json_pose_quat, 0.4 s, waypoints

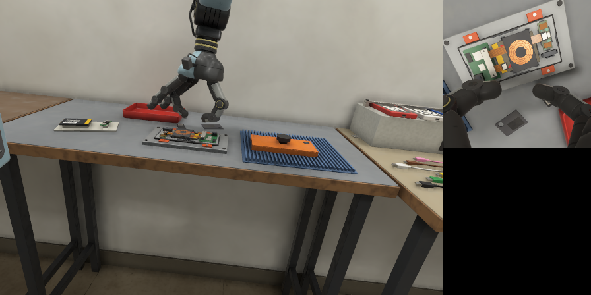R 571 -363 51, -13 11 -99, 58 82 2, 43, tips 0 -34 158, 30 124 157, 0 32 160, -30 124 157. Camera -128 -285 254, 90 -21 -37, -19 -98 10
{"arm": {"position": [0.571, -0.363, 0.051], "rotation": [0.078, -0.301, -0.950, -0.035], "gripper": 0.043, "thumb": [0.000, -0.034, 0.158], "index": [0.030, 0.124, 0.157], "middle": [0.000, 0.032, 0.160], "ring": [-0.030, 0.124, 0.157]}}

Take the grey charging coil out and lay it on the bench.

{"arm": {"position": [0.532, -0.331, 0.037], "rotation": [0.088, -0.125, -0.988, -0.020], "thumb": [0.000, -0.034, 0.157]}}
